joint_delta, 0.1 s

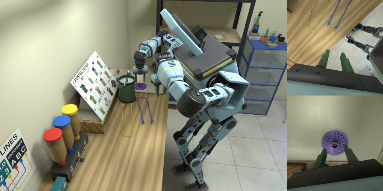R joints -26 91 39 130 -97 80 -39, 341 -408 61, 0 1 -100, -98 17 0, 54. L joints 133 32 -78 121 113 -100 10, 359 102 278, 0 0 -100, -99 -14 0, 36. Torso joints 417. Base. Camera 740 1054 977, -23 -79 -57, -96 28 0

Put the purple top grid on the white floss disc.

R499500498502497497503500 B500500500
